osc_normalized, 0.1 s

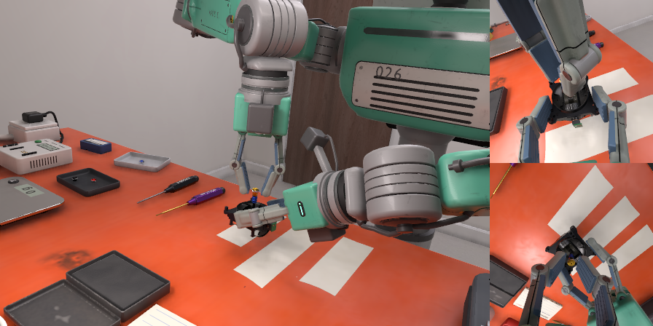R 540 -83 101, 0 0 -100, -54 84 0, 18. L 542 -71 62, -8 -87 -49, -99 10 -2, 57. Base. Camera 961 223 310, -75 -58 -32, -63 77 7

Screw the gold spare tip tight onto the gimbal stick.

[0.000, 0.000, 0.000, 0.000, 0.000, 0.000, 0.84, 0.000, 0.000, 0.000, 0.000, 0.000, 0.000, 0.16, 0.000, 0.000, 0.000]
